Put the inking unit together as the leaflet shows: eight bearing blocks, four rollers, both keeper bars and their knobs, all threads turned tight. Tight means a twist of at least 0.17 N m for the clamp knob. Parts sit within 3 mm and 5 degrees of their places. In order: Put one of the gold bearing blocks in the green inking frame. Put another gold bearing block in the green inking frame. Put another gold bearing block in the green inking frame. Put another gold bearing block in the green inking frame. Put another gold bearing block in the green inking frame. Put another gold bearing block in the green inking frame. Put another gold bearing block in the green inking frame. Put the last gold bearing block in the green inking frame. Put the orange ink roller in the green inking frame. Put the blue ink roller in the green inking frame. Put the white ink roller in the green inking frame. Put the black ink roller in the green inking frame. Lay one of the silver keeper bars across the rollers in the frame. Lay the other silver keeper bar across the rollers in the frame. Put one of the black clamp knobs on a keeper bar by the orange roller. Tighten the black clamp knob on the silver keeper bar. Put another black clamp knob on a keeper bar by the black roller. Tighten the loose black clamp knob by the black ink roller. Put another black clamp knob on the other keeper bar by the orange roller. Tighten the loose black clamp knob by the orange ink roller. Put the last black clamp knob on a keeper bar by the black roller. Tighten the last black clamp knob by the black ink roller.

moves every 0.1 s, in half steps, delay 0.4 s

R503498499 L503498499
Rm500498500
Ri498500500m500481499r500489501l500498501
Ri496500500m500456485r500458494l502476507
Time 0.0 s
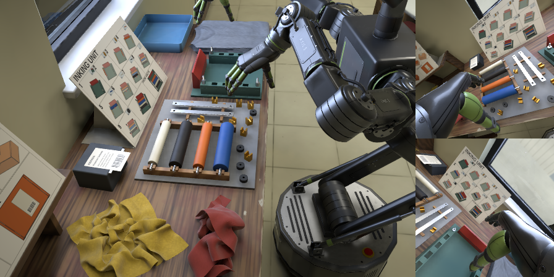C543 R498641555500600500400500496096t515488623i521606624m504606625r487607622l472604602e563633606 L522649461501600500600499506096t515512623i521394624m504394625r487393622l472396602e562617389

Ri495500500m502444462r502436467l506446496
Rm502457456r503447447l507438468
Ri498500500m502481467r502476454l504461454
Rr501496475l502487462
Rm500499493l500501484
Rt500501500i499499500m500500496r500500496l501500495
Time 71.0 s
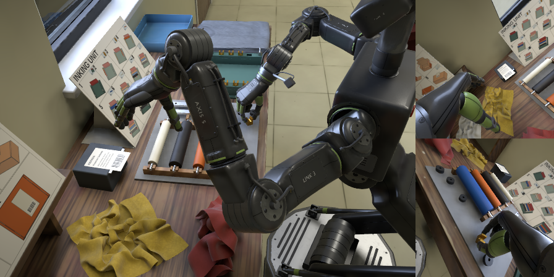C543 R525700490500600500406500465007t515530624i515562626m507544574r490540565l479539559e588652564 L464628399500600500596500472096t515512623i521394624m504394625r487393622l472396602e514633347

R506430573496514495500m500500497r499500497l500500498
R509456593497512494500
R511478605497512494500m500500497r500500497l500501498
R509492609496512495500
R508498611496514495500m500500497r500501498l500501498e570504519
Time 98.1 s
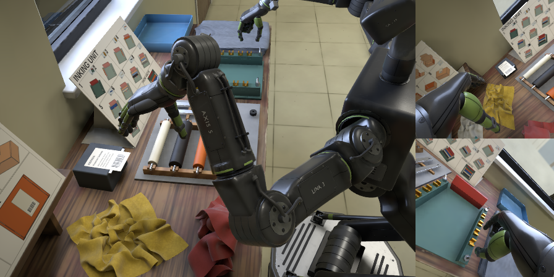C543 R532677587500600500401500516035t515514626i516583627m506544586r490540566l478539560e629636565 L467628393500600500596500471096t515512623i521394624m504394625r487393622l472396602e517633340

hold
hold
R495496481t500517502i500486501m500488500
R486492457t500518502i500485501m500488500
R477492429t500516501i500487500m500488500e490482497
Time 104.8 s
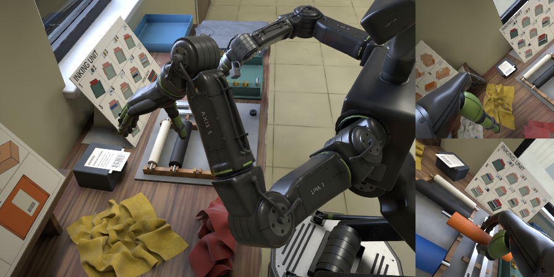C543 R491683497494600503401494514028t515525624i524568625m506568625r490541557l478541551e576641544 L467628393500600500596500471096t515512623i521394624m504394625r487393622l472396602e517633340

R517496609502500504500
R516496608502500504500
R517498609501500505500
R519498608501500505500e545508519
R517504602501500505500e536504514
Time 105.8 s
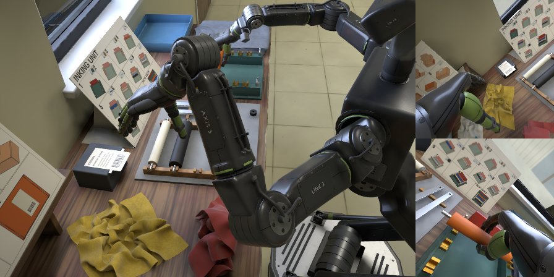C543 R499684558486599506402485513028t515525624i524568625m506568625r490543556l478542551e606647562 L467628393500600500596500471096t515512623i521394624m504394625r487393622l472396602e517633340

hold
R503496499
hold
R503504499
R501512498502502501500
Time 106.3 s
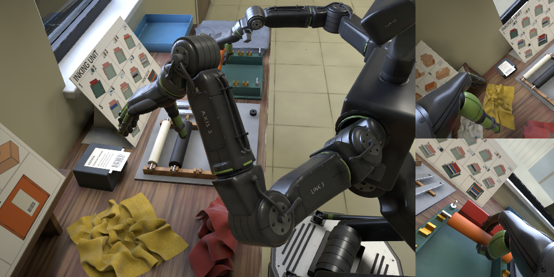C543 R500688565483598507402483513028t515525624i524568625m506568625r490543556l478542551e608649563 L467628393500600500596500471096t515512623i521394624m504394625r487393622l472396602e517633340

R500510496
R501502494
R503502495497500501500
R503506499496500500500
R503506502493500500500
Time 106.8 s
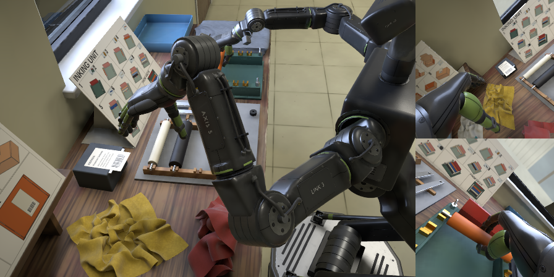C543 R500690564483598508403482514028t515525624i524568625m506568625r490543556l478542551e608650563 L467628393500600500596500471096t515512623i521394624m504394625r487393622l472396602e517633340

R502506504
R502504504
hold
hold
R503498499t502515496i499492498m500493498
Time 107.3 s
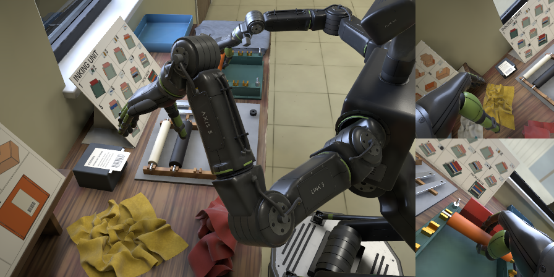C543 R500693564483598504403483514028t515525624i524568625m506568625r490543556l478542551e608651563 L467628393500600500596500471096t515512623i521394624m504394625r487393622l472396602e517633340

R503498499498500499500t500505499i500497499m500498499
Rt500499500i500501500m500501500
R503498499500500500500t500497500i500503500m500503500
R503496499t500495500i500505500m500505500
R504492500t500483500i500517500m500517500r500500503l500498504
R504484500t500485500i500515500m500515500r500499503l500499503
R506476497t500490500m500510500r500498507l501498506
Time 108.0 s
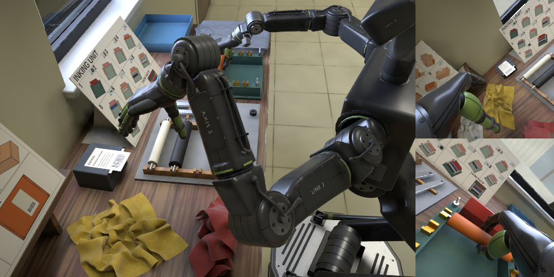C543 R500693564483599503403483514031t515523624i524569625m507569625r490543556l478542551e608652563 L467628393500600500596500471096t515512623i521394624m504394625r487393622l472396602e517633340

R506466482i499503500r500499503
R505458464l500500503
R504466433r500500502l500500502
R506480406501500503500l500500502
R506492395l501499502e482490494
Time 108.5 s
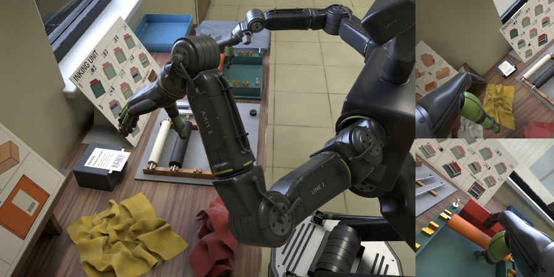C543 R500690564483598504403483514062t515508624i524585625m507585625r490541559l478540554e608651563 L467628393500600500596500471096t515512623i521394624m504394625r487393622l472396602e517633340

R506496395r500500502e473490491
R505498392r500500502e468492488
R505500392e462494485
R506500395r500500502
R506496395
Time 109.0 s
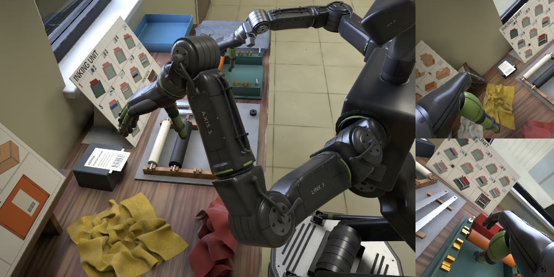C543 R501684542482598504403481515063t515508624i523586625m507585625r490541563l479539559e605647562 L467628393500600500596500471096t515512623i521394624m504394625r487393622l472396602e517633340

R504496394499498502500
R504500394
R506500395
R507498393e435490453
R506498395499500502500e434488446
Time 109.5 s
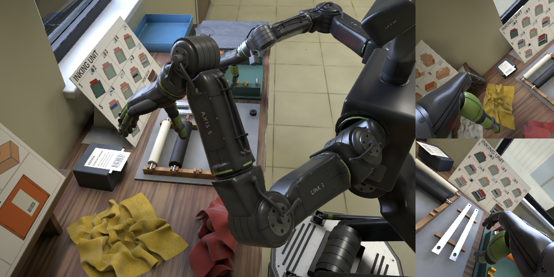C543 R502684513482598504403481514063t515508624i523586625m507585625r490541566l479539559e592646556 L467628393500600500596500471096t515512623i521394624m504394625r487393622l472396602e517633341

R504498394
R507500393
R506498395
R504504401
R504510412
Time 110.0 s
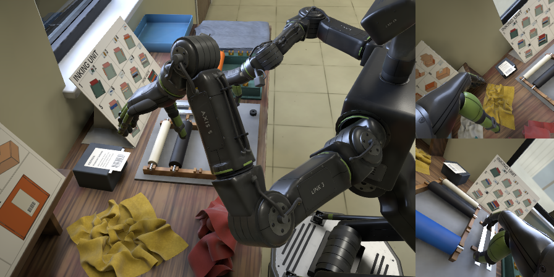C543 R502684484481598503403480514063t515508624i523586625m507585625r490541566l479539559e575645542 L467628393500600500596500471096t515512623i521394624m504394625r487393622l472396602e517633340

R505518440499500502500e468504447
R505520468
R503512488
hold
hold
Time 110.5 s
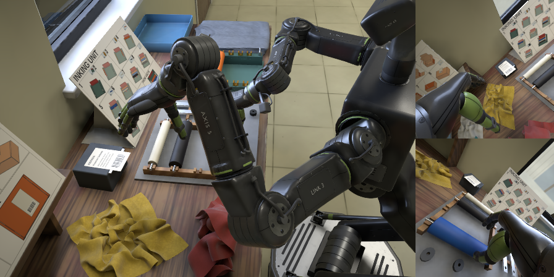C543 R503686457481598504403480514063t515508624i523586625m507585625r490541566l479539559e562645525 L467628393500600500596500471096t515512623i521394624m504394625r487393622l472396602e517633340

hold
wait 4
R503516502502500501500t500505500i500495500m500495500
R503534502
R503540499t500505500i500495500m500495500
R502532501t500504500i500495500m500495500
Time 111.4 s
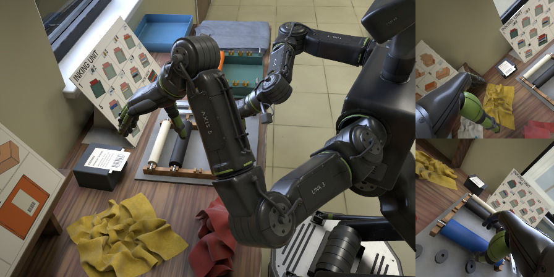C543 R503689455480598503403480514063t515508624i523586625m507585625r490541566l479539559e561646523 L467628393500600500596500471096t515512623i521394624m504394625r487393622l472396602e517632340

R502524501t500504500i500495500m500495500
R502514501t500504500i500495500m500495500
R503506499t500504500i500495500m500495500
Rt500504500i500495500m500498500
R504500500t500504500i501500500m499500500
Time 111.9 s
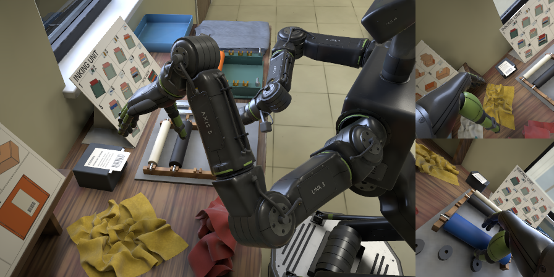C543 R503696455480598504403479514051t515513624i523580625m507580625r490541566l479539559e561651523 L467628393500600500596500471096t515512623i521394624m504394625r487393622l472396602e517632340

R504500500t500502499i500498499m500498499
Rt500510498i500494499m500493498r500500498l500500499
Rt501516497i499489498m500489497r500500497l500500497
Rt501519496i499488498m499488497l501500497
Rr500500497
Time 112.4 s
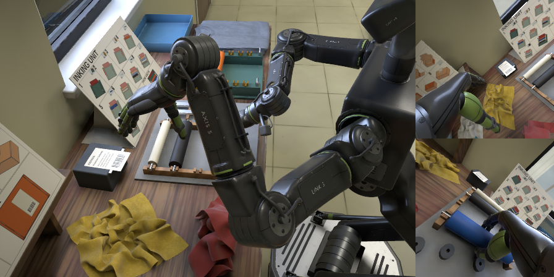C543 R503698455480598504403479514043t515518625i524576626m506576626r490541566l479539559e561652523 L467628393500600500596500471096t515512623i521394624m504394625r487393622l472396602e517632340

R504496500r500500497l501501497
R504488500
R504470500r500500497
R503436502501500503500i499488498r500500497l500500498e498462499 Le500502500
R505410507499500506500e502446504
R507420543501500510500i499490498m500490497r499501497l500500498
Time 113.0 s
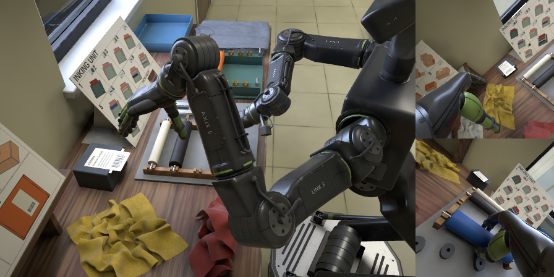C543 R503698455480598504403480514040t515520624i524575625m506575625r490541561l479540555e561652523 L467628393500600500596500471096t515512623i521394624m504394625r487393622l472396602e517632340

R509446584503500511500
R510472607502500513500
R511488613504500514500t501520496r500501499l500501499e570506587
R512496611504500514500e577506582
R512496611504500514500e585510577
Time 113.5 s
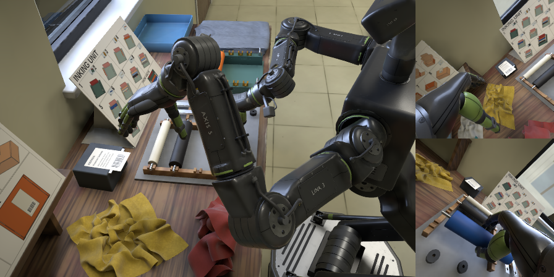C543 R504682464474597505404474513040t515519624i524574625m506574625r490541557l479540552e566643531 L467628392500600500596500471096t515512623i521394624m504394625r487393622l472396602e517632340

R512494611502500513500e590508568
R514496612503500511500e594514561
R514496612505500512500e596516553
R512496611504500514500e597512544
R512498611504500514500e595508536
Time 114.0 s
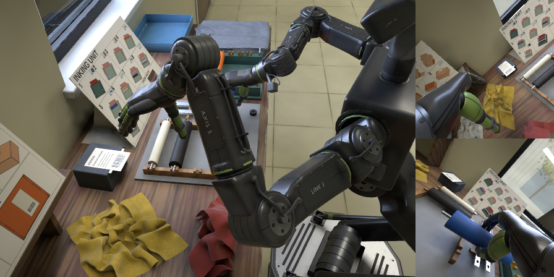C543 R506681494463592507408462513040t515518624i524574625m506574625r490542557l479541551e588646553 L467628393500600500596500471096t515512623i521394624m504394625r487393622l472396602e517633340

R514498612504500514500e595512527
R514496612502500513500e587508521
R511496613502500513500e578508513 Le496502502
R512496611504500514500e568506507
R512498611504500514500 Le505494496
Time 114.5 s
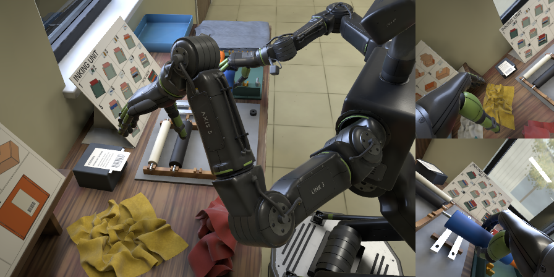C543 R508682521453588510413452511040t515518624i524574625m506574625r490542557l479541551e609649563 L467628393500600500596500471096t515512623i521394624m504394625r487393622l472396602e517633340

R513508605502500513500
R511512592503500515500
R509520561504500514500
R505524531502500513500
R504514509
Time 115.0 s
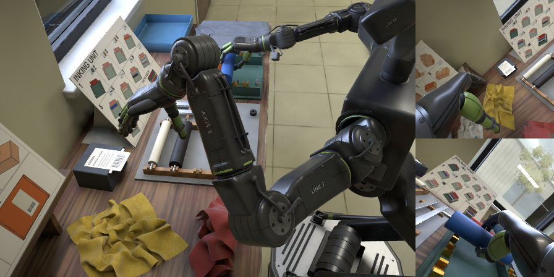C543 R511682555442581512420441509040t515518624i524574625m506573625r490542557l479541551e632652566 L467628393500600500596500471096t515512623i521394624m504394625r487393622l472396602e517633340

hold
hold
hold
R501494498502500501500
hold
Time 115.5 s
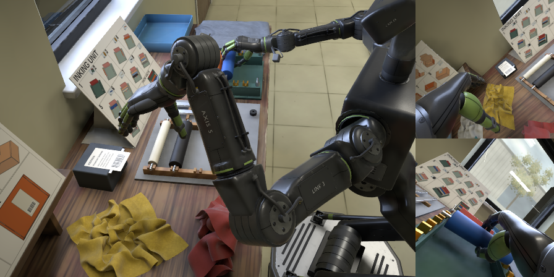C543 R511687564436576513425435508040t515518624i524573625m506573625r490542557l479541551e636658565 L467628393500600500596500471096t515512623i521394624m504394625r487393622l472396602e517633340

hold
R499494497502502501500
R500498496
R502506497
R502508497
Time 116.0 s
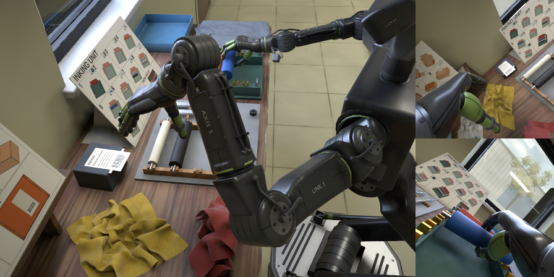C543 R511687564436575514425435508040t515518624i524573625m506573625r490542557l479541551e635659565 L467628393500600500596500471096t515512623i521394624m504394625r487393622l472396602e517633340

R501502494
R501500494
R502502497496500500500
R503508499495500501500
R503516502495500501500
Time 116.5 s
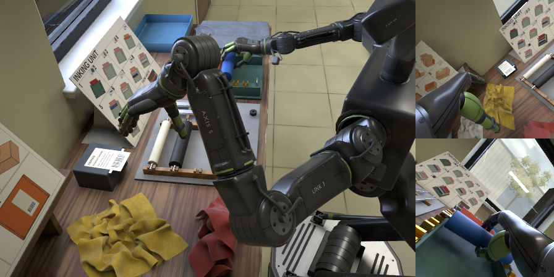C543 R511689563436575515425434508040t515518624i524573625m506573625r490542557l479541551e635660565 L467628393500600500596500471096t515512623i521394624m504394625r487393622l472396602e517633340

R503516502
R503506502
hold
hold
R503496499
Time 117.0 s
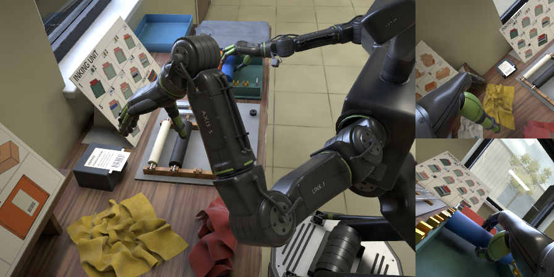C543 R511693563435575512425434510040t515518624i524573625m506573625r490542557l479541551e635663565 L467628393500600500596500471096t515512623i521394624m504394625r487393622l472396602e517633340

hold
hold
hold
R502496497
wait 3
R502498501t501511498i499495499m500496499
R502498501498500499500t500499500i500499500m500499500
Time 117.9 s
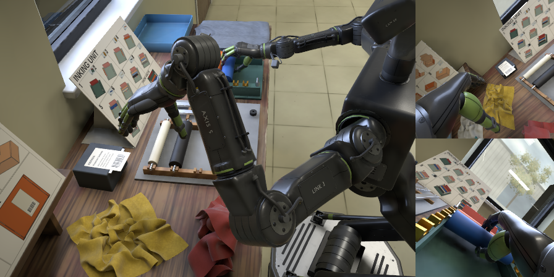C543 R511693562435575512425434510040t515518624i524573625m506573625r490542557l479541551e635664565 L467628393500600500596500471096t515512623i521394624m504394625r487393622l472396602e517633340

R503498499t500498500i500502500m500502500
R504498500500500500500t500498500i500503500m500503500
R504498500t500499500
R505494499
R511488497m500501500r500499502l500499502
R515480497t500501500i500501500m500501500r500500504l500499505
R516460493501500498500r500499503l500499504
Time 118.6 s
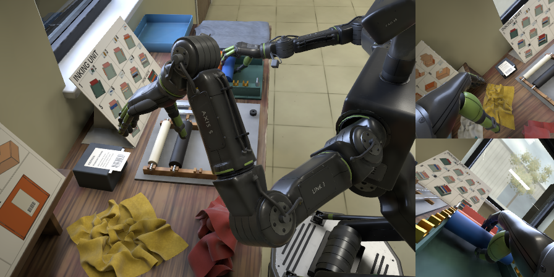C543 R511693562436576512425435510045t515515624i523576625m506576625r490542557l479541551e635663565 L467628393500600500596500471096t515512623i521394624m504394625r487393622l472396602e517633340

R511440485500500496500r500499506
R493430461499500495500r500499505l500500502e484444507
R475436435499500495500e456456504
R458458418500498493500r500500502
R447482412498498492500r500500502l500500502
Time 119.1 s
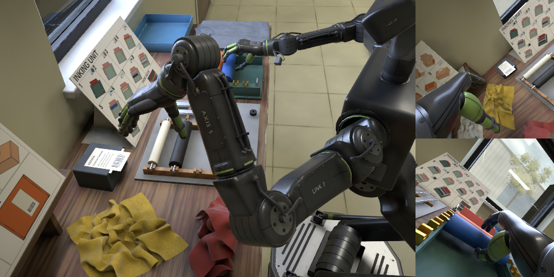C543 R514687561436576512425435510046t515515624i523577625m506577625r490541560l478540555e637657566 L467628393500600500596500471096t515512623i521394624m504394625r487393622l472396602e517633340

R442492409498500492500
R442496409499500495500r500500501e399494483
R442498409499500495500l501500501e401494475
R444496410500500493500e401496468 Le501498498
R443494407499500495500e402492462
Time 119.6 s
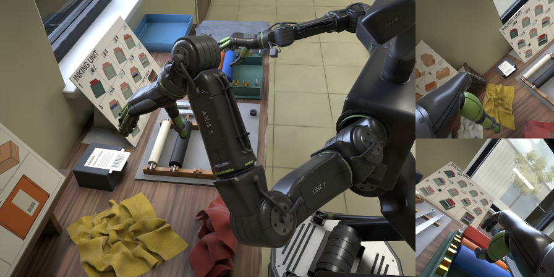C543 R504676542441580510421440511046t515516624i523577625m506577625r490540566l478540558e619651565 L467628393500600500596500471096t515512623i521394624m504394625r487393622l472396602e517633340

R445502408499500495500l500499501
R444494410499500495500
R445496411500500493500
R444496410499500495500e413492431
R444496410499500495500e418490427
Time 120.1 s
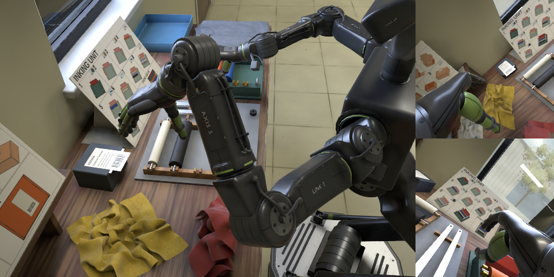C543 R487676517446584509417446512046t515516624i523577625m506577625r490540566l479540559e592650556 L467628393500600500596500471096t515512623i521394624m504394625r487393622l472396602e517633340

R444496410499500495500e424488416
R444496410499500495500e432490414
R444498410499500495500e435494405
R444500410499500495500e444494401
R446516413499500495500
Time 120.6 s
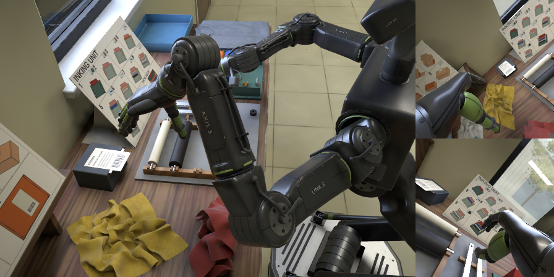C543 R473676495451587508414451512046t515516624i523577625m506577625r490540566l478539560e574648541 L467628393500600500596500471096t515512623i521394624m504394625r487393622l472396602e517633340

R453532422500500496500
R467552446499500495500
R480560470499500495500
R493548489499500495500
R499528497498500496500
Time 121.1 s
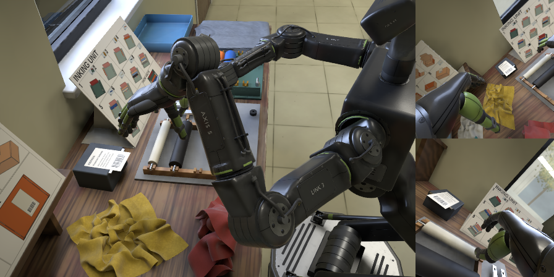C543 R457677470457590507411457513046t515516624i523577625m506577625r490540566l478539560e558647516 L467628393500600500596500471096t515512623i521394624m504394625r487393622l472396602e517633340

R502510501
hold
hold
hold
hold
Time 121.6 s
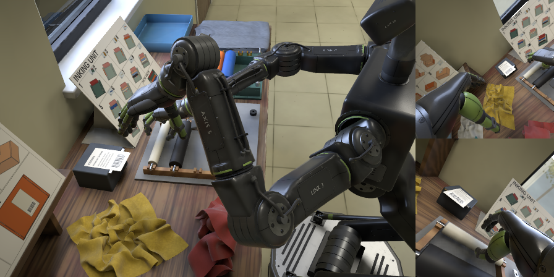C543 R452690462462592506409462513046t515516624i523577625m506577625r490540566l478539560e554653503 L467628393500600500596500471096t515512623i521394624m504394625r487393622l472396602e517633340

hold
R502496504
hold
R503496502
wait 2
R503512502501500498500t500505500i500496500m500495500
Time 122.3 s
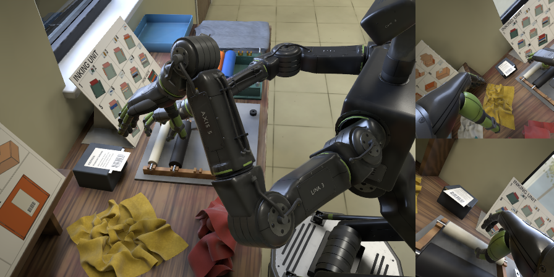C543 R452691462462592506409462513046t515516624i523577625m506577625r490540566l478539560e554654503 L467628393500600500596500471096t515512623i521394624m504394625r487393622l472396602e517633340

R503528502501498498500e500508496
R503532499t500505500i500496500m500495500
R502524501t500504500i500496500m500495500
R503516499t500504500i500496500m500495500
R504510500t500504500i500496500m500495500
R503504499t500504500i500496500m500495500
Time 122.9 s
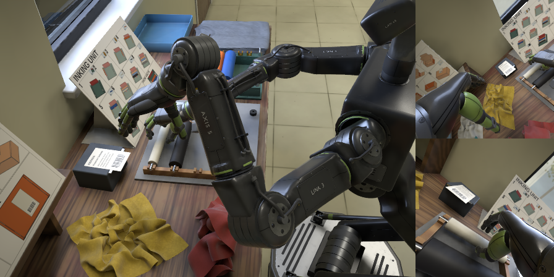C543 R452695462463593506408463513038t515520624i523573625m506573625r490540566l478539560e554655503 L467628393500600500596500471096t515512623i521394624m504394625r487393622l472396602e517633340

Rt500504500i500496500m500499500
Rt500504500i500496500
R504500500t500503499i500499500m500497499
Rt501510498i500496499m500493498r500500498l501501498
Rt501517495i499492498m499489496r500500497
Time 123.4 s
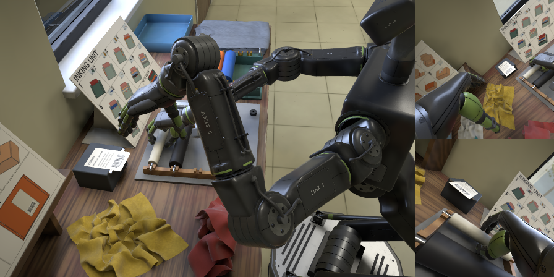C543 R452698462463593506408463513027t515525625i523568625m506568626r490540566l478539560e554657503 L467628393500600500596500471096t515512623i521394624m504394625r487393622l472396602e517633340

Rt501518494i499490497m499488495l501501497
Rt501519494i499489497r500500497l501500497
R503496502m500488496r500500497
R504486500r500500497l500500498
R504470500r500500497l500500498
R503438502501500503500
R508412507501500505500i498491497r500501497l500501498
